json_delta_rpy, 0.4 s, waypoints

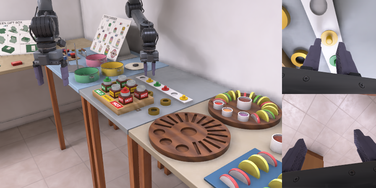R 546 -276 195, 5 0 -100, 49 87 2, 94. L 268 226 61, 0 0 -100, 23 97 0, 32. Base. Camera 1561 -265 573, -86 29 -42, 33 94 -3

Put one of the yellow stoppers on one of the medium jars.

{"right": {"position": {"x": 0.3, "y": -0.1, "z": -0.3}}, "left": {"position": {"x": 1.7, "y": -0.1, "z": -32.7}, "rotation": {"roll": 0.0, "pitch": -0.1, "yaw": 0.0}}, "base": {"forward": 0.2, "left": -0.2, "turn_left": 0.0}}
